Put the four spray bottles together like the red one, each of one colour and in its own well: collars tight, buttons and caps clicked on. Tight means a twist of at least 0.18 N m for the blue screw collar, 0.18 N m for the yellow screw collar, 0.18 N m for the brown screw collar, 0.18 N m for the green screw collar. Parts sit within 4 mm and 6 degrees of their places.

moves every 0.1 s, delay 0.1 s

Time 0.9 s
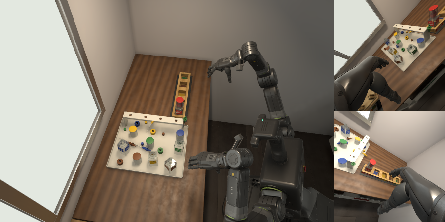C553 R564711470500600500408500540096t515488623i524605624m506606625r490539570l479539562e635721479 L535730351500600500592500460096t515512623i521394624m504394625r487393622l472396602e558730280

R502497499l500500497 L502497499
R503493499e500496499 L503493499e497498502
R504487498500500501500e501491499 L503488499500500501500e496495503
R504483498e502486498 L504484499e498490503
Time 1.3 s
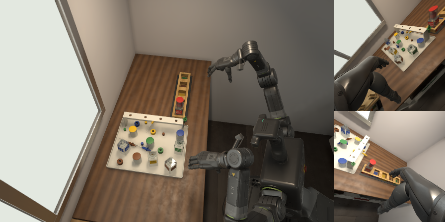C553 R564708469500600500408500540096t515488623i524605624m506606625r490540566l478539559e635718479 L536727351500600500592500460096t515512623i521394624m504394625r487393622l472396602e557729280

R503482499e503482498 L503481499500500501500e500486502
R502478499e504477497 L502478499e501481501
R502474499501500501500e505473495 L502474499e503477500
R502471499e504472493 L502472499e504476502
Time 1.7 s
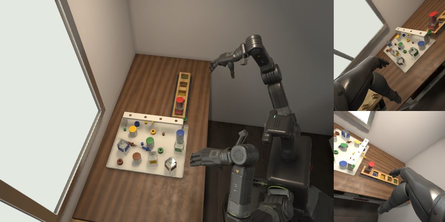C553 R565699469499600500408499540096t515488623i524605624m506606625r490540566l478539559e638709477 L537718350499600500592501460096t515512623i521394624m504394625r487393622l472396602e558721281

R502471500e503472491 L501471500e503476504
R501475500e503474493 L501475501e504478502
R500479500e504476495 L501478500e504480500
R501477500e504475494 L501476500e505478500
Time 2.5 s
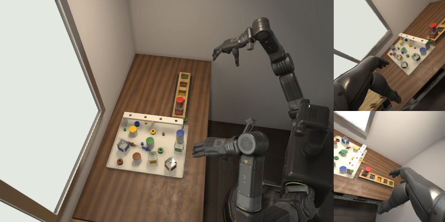C553 R566679469499600501408499540096t515488623i524605624m506606625r490540566l478539559e641687471 L537698350498600501591502460096t515512623i521394624m504394625r487393622l472396602e562702281

R501478501e504476494 L501478499e505478501
R501480500e504477495 L501479500e505479501
R500479500e503477494 L501478500500500500500e504479502
R500478500e502477494 L500478500e504479502
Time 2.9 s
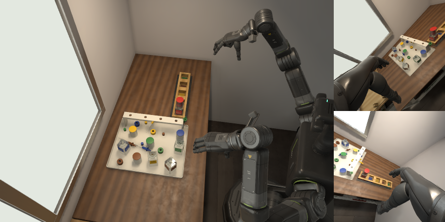C553 R565670469499600501408499540096t515488623i524605624m506606625r490540566l478539559e643677469 L537689350499600501592501460096t515512623i521394624m504394625r487393622l472396602e565693281

R501477500e502476493 L501477500e504478502
R501479500e502477494 L501478500e504479502
R501479500e502478494 L501479500e504480502
R500480500500500500500e501479494 L500480500500500500500e503481502
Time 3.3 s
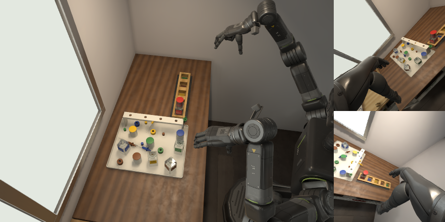C553 R565661469499600501408499540096t515488623i524605624m506606625r490540566l478539559e644667466 L537680350499600501592501460096t515512623i521394624m504394625r487393622l472396602e566684282

R500481500e501479495 L500481500e503481502
R500479500e501478494 L500479500e503480502
R501480500e501479495 L501480500e503481502
R501481500500500500500e501480495 L501480500500500500500e502482502
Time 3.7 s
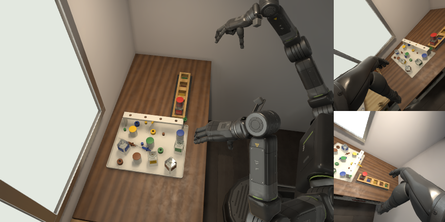C553 R565653469499600500408499540096t515488623i524605624m506606625r490540566l478539559e645658464 L536672350499600501592501460096t515512623i521394624m504394625r487393622l472396602e568676283

R501481501e500480495 L501481500e502483503
R500480500e500479494 L500480500e502482503
R500481500e500480496 L500482500e501483502
R500481500500500500500e500480496 L501481500500500500500e501483503
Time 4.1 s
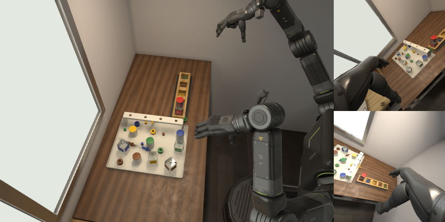C553 R564646469500600500408499540096t515488623i524605624m506606625r490540566l478539559e645650462 L536665351499600500592501460096t515512623i521394624m504394625r487393622l472396602e568669283

R501479500e500479496 L501480500e501482503
R501480500e500479496 L501479500e501482504
R501481500e499480496 L500480500e500483504
R501481500e499481496 L500480501e500484505
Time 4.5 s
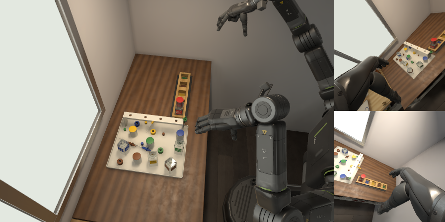C553 R564638469500600500408500540096t515488623i524605624m506606625r490540566l478539559e645642460 L536657351500600500592501460096t515512623i521394624m504394625r487393622l472396602e569662285

R501481500e499481497 L500482500500500500500e499485505
R501484500500500500500e500483500 L501484500e498487504
R501488500e501485503 L501488500e498490502
R501492501e501490503 L502492500e497495503
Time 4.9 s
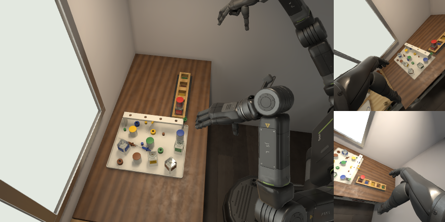C553 R564632469500600500408500540096t515488623i524605624m506606625r490540566l478539559e645635460 L535650351500600500592500460096t515512623i521394624m504394625r487393622l472396602e568657286

R501496501e500496501 Le497500504
L501498500
hold
R502498499500500500500
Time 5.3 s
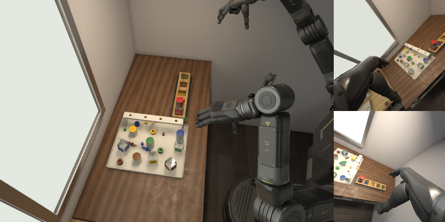C553 R564632470500600500408500540096t515488623i524605624m506606625r490540566l478539559e646634460 L535650351500600500592500460096t515512623i521394624m504394625r487393622l472396602e568657287

R502498499
hold
B503499505
B508498516
R500499500 B515496529
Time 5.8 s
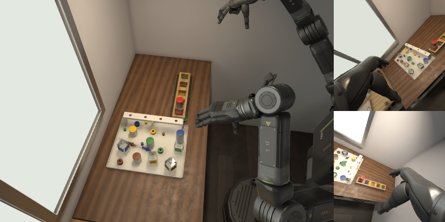C553 R563631469500600500408500539096t515488623i524605624m506606625r490540566l478539559e643634461 L535649350500600500592501461096t515512623i521394624m504394625r487393622l472396602e568657286

B522494542
B528493552
L497500502499500499500 B532493561
B537492569
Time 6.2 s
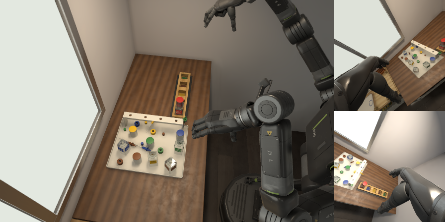C553 R541631461500600500404500527096t515488623i524605624m506606625r490540566l478539559e619634462 L529649339500600500596500473096t515512623i521394624m504394625r487393622l472396602e570657279

B539491574
L502499498 B542491579
B542491580
B542491579
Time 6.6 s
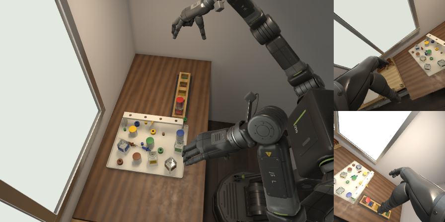C553 R507631440500600500400500506096t515488623i524605624m506606625r490540566l478539559e582634458 L522650319500600499600500494096t515512623i521394624m504394625r487393622l472396602e575657269

B540491576
B538491571
B534492564
B530493556
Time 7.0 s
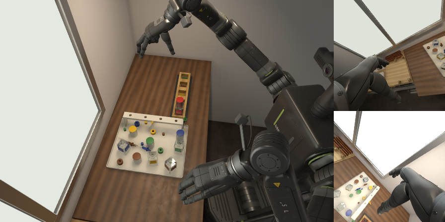C553 R478632412500600500401500484096t515488623i524605624m506606625r490540566l478539559e549633447 L519650297501600500599499516096t515512623i521394624m504394625r487393622l472396602e582657260

B524494545
B518495535
B511497522
hold
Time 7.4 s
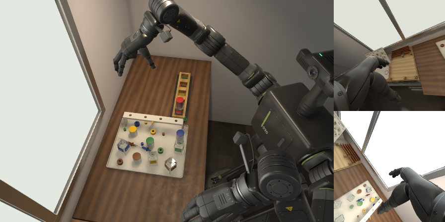C553 R465632394500600500404500472096t515488623i524605624m506606625r490540566l478539559e534633439 L520650285501600500596499528096t515512623i521394624m504394625r487393622l472396602e586657256

hold
hold
hold
hold
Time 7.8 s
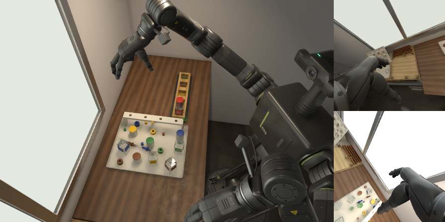C553 R466631393500600500404500471096t515488623i524605624m506606625r490540566l478539559e533633439 L521649284500600500596500529096t515512623i521394624m504394625r487393622l472396602e586657257

hold
hold
hold
hold
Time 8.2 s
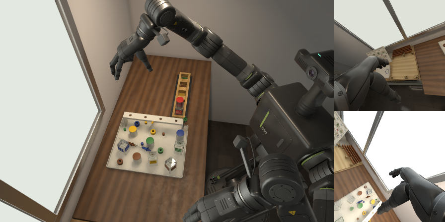C553 R464632393500600500404500471096t515488623i524605624m506606625r490540566l478539559e533634439 L520650284501600500596499529096t515512623i521394624m504394625r487393622l472396602e586657257

R502499501 L502499501
R501500499499500500500
R499503496498500499500
R499505492495500498500
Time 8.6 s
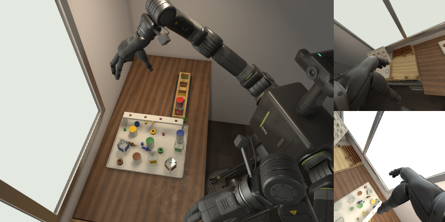C553 R465632392500600499404500471096t515488623i524605624m506606625r490540566l478539559e533634439 L520650284500600500596500529096t515512623i521394624m504394625r487393622l472396602e586657257

R498508488492500498500
R498511484488500497500e495509506
R499514479485501495500e494510506
R500516475482501493500e492512506
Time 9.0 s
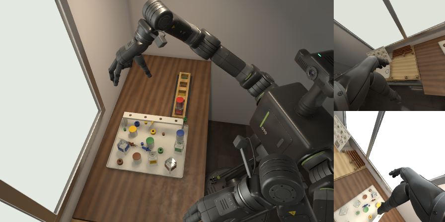C553 R464636386504599486404500471096t515488623i524605624m506606625r490540566l478539559e531637440 L520650284501600500596500529096t515512623i521394624m504394625r487393622l472396602e586657257

R500517472479502490500e491516506
R502517469476503487500e491518508
R504517468473504484500e491521510
R507516467471505481500e491523512
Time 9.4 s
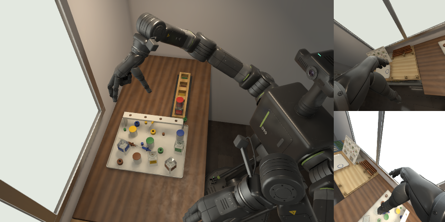C553 R464643372518588457404507474096t515488623i524605624m506606625r490540566l478539559e527645444 L520650284500600500596500529096t515512623i521394624m504394625r487393622l472396602e586657257

R508515469469506476500e491525512
R510511470467507471500e492527513
R509509474466509466500e493530515
R508506478466510461500e494531515
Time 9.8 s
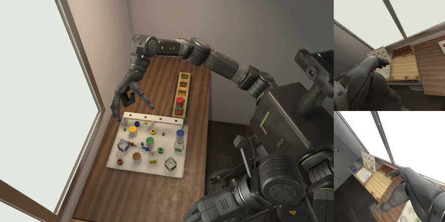C553 R468647358538550422408531474096t515488623i524605624m506606625r490540566l478539559e524656449 L520650284500600500596500529096t515512623i521394624m504394625r487393622l472396602e586657257

R505505485466511456500e496532517
R500506492466511449500e498532517
R495507499466512444500e499533517
R488512507467512440500e501533518
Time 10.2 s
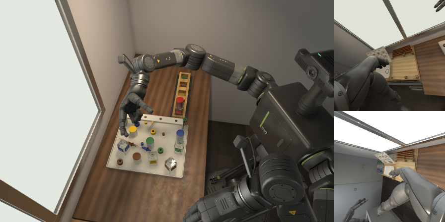C553 R469647351534481408438569463096t515488623i524605624m506606625r490540566l478539559e523668457 L520650284500600500596500529096t515512623i521394624m504394625r487393622l472396602e586657257

R483519513468512436500
R478528519469512432500
R476541523470511430500
R475555528470512427500
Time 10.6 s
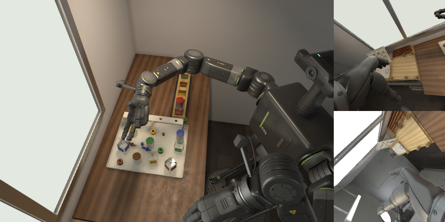C553 R458655358474436428502575433096t515488623i524605624m506606625r490540566l478539559e526682465 L520650284500600500596500529096t515512623i521394624m504394625r487393622l472396602e586657257

R480568530471512425500
R487579531472513425500
R495578530474515430500
R500569531477518437500
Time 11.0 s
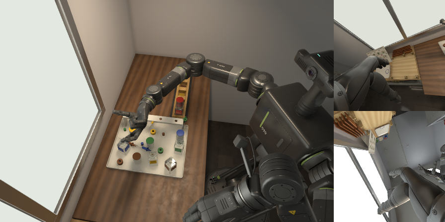C553 R448686371411479459538513409096t515488623i524605624m506606625r490540566l478539559e532693474 L520650284501600500596500529096t515512623i521394624m504394625r487393622l472396602e586657257

R503552530482519448500e512507514
R506539529488518457500e510502512
R510530526492515463500e509499511
R516527522495513465500e507498509
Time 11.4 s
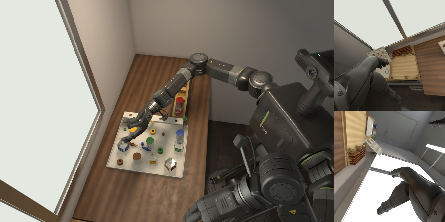C553 R449710385410540482507472404096t515488623i524605624m506606625r490540566l478539559e537694480 L520650284501600500596500529096t515512623i521394624m504394625r487393622l472396602e586657257

R523526519497511466500e507496509
R530524515498508467500e507497508
R536521512498506468500e507498508
R540519509499503468500e506498507
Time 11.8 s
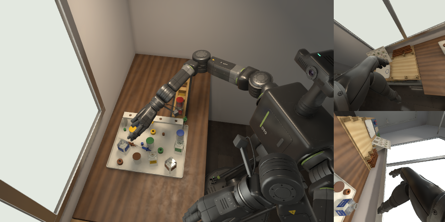C553 R460723393438578491479472406096t515488623i524605624m506606625r490540566l478539559e540693484 L520650284501600500596500529096t515512623i521394624m504394625r487393622l472396602e586657257

R542516508500501470500e506497507
R544510506500500472500e506498506
R545507505501499474500
R544504504501497476500
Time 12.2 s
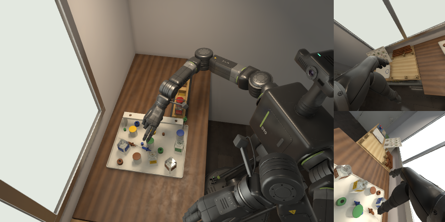C553 R479730396475596491467483407096t515488623i524605624m506606625r490540566l478539559e543692486 L520650284501600500596500529096t515512623i521394624m504394625r487393622l472396602e586657257

R541500504500496479500
R538497504500496481500
R535496504501495483500
R530495504501495485500
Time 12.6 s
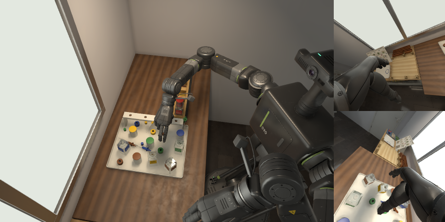C553 R497731398505600492469494405096t515488623i524605624m506606625r490540566l478539559e545692489 L520650284501600500596500529096t515512623i521394624m504394625r487393622l472396602e586657257

R525494503500496488500
R521494503500497490500
R517496502500497492500
R512497501500498495500
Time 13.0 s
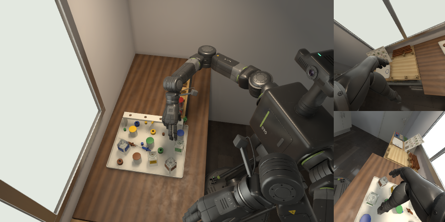C553 R507729400522597493474499404096t515488623i524605624m506606625r490540566l478539559e546691489 L520650284501600500596500529096t515512623i521394624m504394625r487393622l472396602e586657257

R507498501
R503498500500500499500
hold
hold
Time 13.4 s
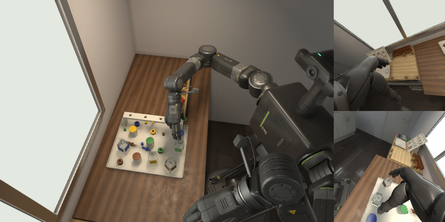C553 R510728400525597493475500403096t515488623i524605624m506606625r490540566l478539559e546691490 L520650284501600500596500529096t515512623i521394624m504394625r487393622l472396602e586657257

hold
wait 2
R502498500
hold
hold
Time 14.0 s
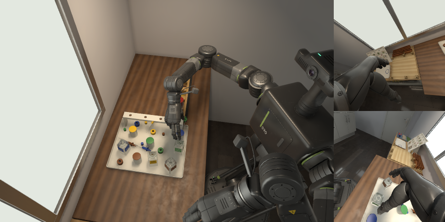C553 R510728400525597493475500403096t515488623i524605624m506606625r490540566l478539559e546691490 L520650284501600500596500529096t515512623i521394624m504394625r487393622l472396602e586657257

hold
R501502500501500502500t500504501i500493501m500496500
R502508500501500504500t500509501i500487501m500491500
R503519499502500506500t500511501i500486500m500488500
R503529499503500509500t500513500i500489500m500488500
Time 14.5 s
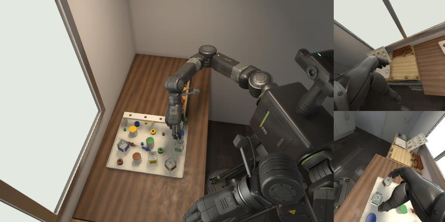C553 R510732400520598495475500403083t515497624i524592625m506597625r490540566l478539559e547692490 L520650284501600500596500529096t515512623i521394624m504394625r487393622l472396602e586657257

R503538500503500511500t500511500i500495500m500489500
R503542500503500511500t500505500i500497500m500495500
R504540500503500510500t500502500m500499500
R503535499502500509500t500507500i500496500m500498500r500500499l501501499
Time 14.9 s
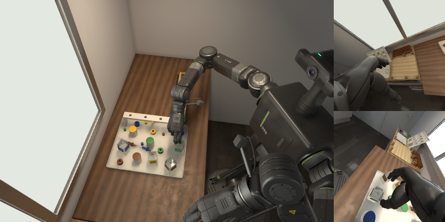C553 R510749400506600499475501403066t515506624i524586625m506588625r490540566l478539559e549695491 L520650284501600500596500529096t515512623i521394624m504394625r487393622l472396602e586657257

R502524499501499506500t500501500i500499500r500501500l501500500
R502514499500500503500i500501500
R501506500500500502500r500500501l500500501
Rt500499500
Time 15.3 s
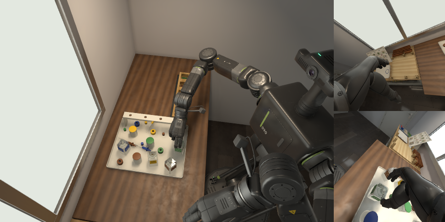C553 R510757400500600500475500403063t515507624i524586625m506586625r490541566l479539559e550697492 L520650284501600500596500529096t515512623i521394624m504394625r487393622l472396602e586657257

hold
hold
R501502500
R501507500
R501515500
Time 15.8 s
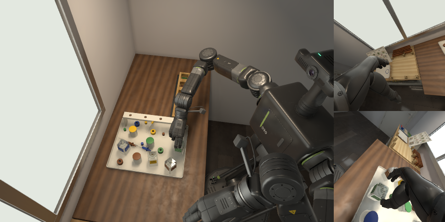C553 R510758400500600500475500403064t515507624i524586625m506586625r490540567l479539560e550698492 L520650284500600500596500529096t515512623i521394624m504394625r487393622l472396602e586657257

R501520501
R501522501
R501520500t500503500i500497500m500497500
R500513500t500505500i500495500m500495500
